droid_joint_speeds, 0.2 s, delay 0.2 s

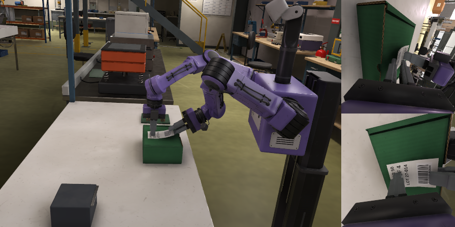R joints 113 -1 57 64 -28 -87 -22, 560 27 93, 1 0 -100, -98 -18 -1, 0. L joints 122 4 57 121 -93 -102 75, 477 11 104, 84 16 -53, 52 9 85, 13. Torso joints 664. Base. Camera 399 1256 626, 7 -94 -33, -99 -10 7

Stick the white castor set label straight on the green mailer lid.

[0.00, 0.00, 0.00, 0.00, 0.00, 0.00, 0.00, 1.00, 0.19, -0.01, 0.18, 0.18, 0.34, -0.07, 0.07, 0.86, 0.000, 0.000, 0.000, 0.00]
